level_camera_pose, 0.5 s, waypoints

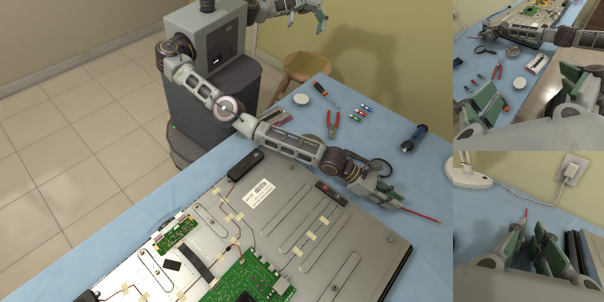R 538 788 395, 83 31 -46, -48 -1 -88, 18. L 309 553 1021, -19 61 -77, -98 -20 9, 110. Camera 818, 0 80 60, 100 0 0
R635697349583531454452499412018 L577638505481561423402480509110

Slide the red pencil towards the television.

R631697344576531443440499420018
